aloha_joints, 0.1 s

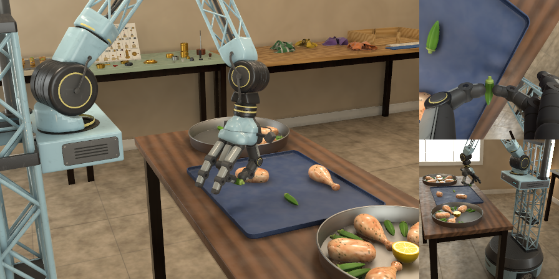R joints -17 37 -49 131 35 35 102, 448 -216 76, -17 -6 -98, -92 -33 18, 12, tips 0 -19 157, 30 106 171, 0 16 160, -30 106 170. Torso joints 534. Base. Camera -92 -1344 604, 36 88 -31, 92 -39 -3
[-0.290, 0.654, -0.850, 2.285, 0.615, 0.617, 1.773, 0.08, 0.000, -0.019, 0.157, 0.030, 0.106, 0.171, 0.000, 0.016, 0.160, -0.030, 0.106, 0.170, 0.534, 0.000, 0.000, 0.000]

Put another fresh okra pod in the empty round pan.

[-0.367, 0.624, -0.842, 2.307, 0.559, 0.586, 1.732, 0.00, 0.000, -0.018, 0.157, 0.030, 0.106, 0.170, 0.000, 0.012, 0.158, -0.030, 0.106, 0.170, 0.534, 0.000, 0.000, 0.000]
